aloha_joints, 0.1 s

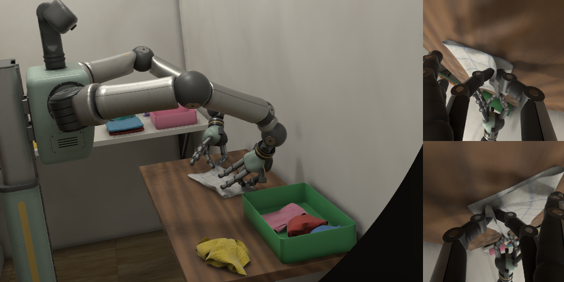R joints 101 34 -129 73 -43 52 -33, 585 -177 24, -24 56 -80, -96 1 29, 0, tips 0 -10 146, 23 83 143, 0 7 148, -23 84 143. L joints 100 28 -127 80 -29 50 -11, 551 55 29, -31 -62 -72, 92 0 -40, 0, tips 0 10 146, 23 -78 145, 0 -5 149, -23 -78 145. Torso joints 648. Base. Camera -3 -1859 686, 27 92 -27, 95 -30 -9
[1.743, 0.482, -2.225, 1.402, -0.511, 0.876, -0.198, 0.00, 0.000, 0.010, 0.146, 0.023, -0.078, 0.145, 0.000, -0.005, 0.149, -0.023, -0.078, 0.145, 1.768, 0.593, -2.252, 1.277, -0.754, 0.915, -0.571, 0.00, 0.000, -0.010, 0.146, 0.023, 0.083, 0.143, 0.000, 0.007, 0.148, -0.023, 0.084, 0.143, 0.648, 0.000, 0.000, 0.000]

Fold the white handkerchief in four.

[1.741, 0.480, -2.225, 1.396, -0.511, 0.883, -0.198, 0.00, 0.000, 0.000, 0.141, 0.023, -0.078, 0.145, 0.000, 0.013, 0.140, -0.023, -0.078, 0.145, 1.768, 0.593, -2.251, 1.276, -0.754, 0.915, -0.571, 0.00, 0.000, 0.002, 0.141, 0.023, 0.088, 0.140, 0.000, -0.011, 0.140, -0.023, 0.089, 0.140, 0.648, 0.000, 0.000, 0.000]
